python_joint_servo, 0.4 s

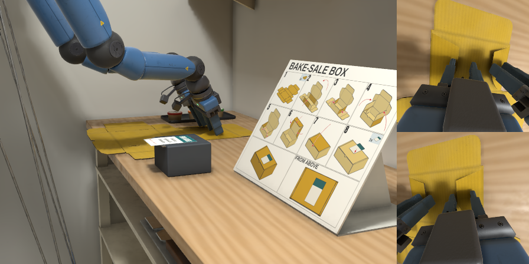R joints -21 24 60 1 -56 22, 637 3 888, 43 18 -88, 2 -98 -19, 35. L joints -6 21 65 13 -62 -5, 646 112 891, 40 -24 -88, -17 -97 19, 36. Torso joints 806. Base. Camera -78 -1403 1196, 41 89 -20, 91 -42 -1
right.servo_j([-0.370, 0.419, 1.053, 0.014, -0.983, 0.392])
right.gripper.move(0.035)
left.servo_j([-0.105, 0.368, 1.143, 0.226, -1.076, -0.087])
left.gripper.move(0.036)
torso.move(0.806)
base.move(0.000, 0.000, 0.000)

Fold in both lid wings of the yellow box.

right.servo_j([-0.332, 0.371, 1.220, 0.013, -1.112, 0.361])
right.gripper.move(0.049)
left.servo_j([-0.069, 0.356, 1.244, 0.195, -1.177, -0.090])
left.gripper.move(0.032)
